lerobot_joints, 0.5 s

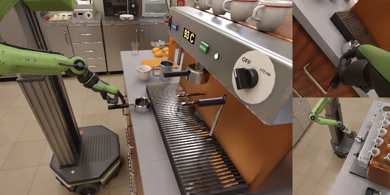R joints -50 46 125 -39 29, 248 -318 35, 2 -21 -98, 98 19 -2, 0, tips 33 78 94, 29 110 122, 6 40 64, -10 37 58. Torso joints 849. Camera 284 -879 488, 16 79 -59, 98 -19 2
{"j1.pos": -49.6, "j2.pos": 45.7, "j3.pos": 125.5, "j4.pos": -39.4, "j5.pos": 29.3, "grip.pos": 0, "thumb_x.pos": 33.1, "thumb_y.pos": 77.6, "thumb_z.pos": 94.2, "index_x.pos": 29.2, "index_y.pos": 110.2, "index_z.pos": 121.5, "middle_x.pos": 5.6, "middle_y.pos": 40.0, "middle_z.pos": 63.6, "ring_x.pos": -10.3, "ring_y.pos": 37.3, "ring_z.pos": 58.4, "t1.pos": 849.4}

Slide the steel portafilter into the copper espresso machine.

{"j1.pos": -46.5, "j2.pos": 51.4, "j3.pos": 121.1, "j4.pos": -43.3, "j5.pos": 44.2, "grip.pos": 0, "thumb_x.pos": 32.9, "thumb_y.pos": 78.3, "thumb_z.pos": 95.0, "index_x.pos": 28.8, "index_y.pos": 110.4, "index_z.pos": 121.2, "middle_x.pos": 5.6, "middle_y.pos": 40.0, "middle_z.pos": 63.5, "ring_x.pos": -10.3, "ring_y.pos": 37.4, "ring_z.pos": 58.3, "t1.pos": 849.4}
